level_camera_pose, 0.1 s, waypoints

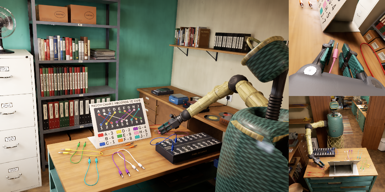R 170 724 1697, -82 57 -7, -9 0 100, 26. Camera 1575, 1 26 97, 100 -5 0
R542681674418557493491500600026

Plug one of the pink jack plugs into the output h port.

R543681674418557492490500600002
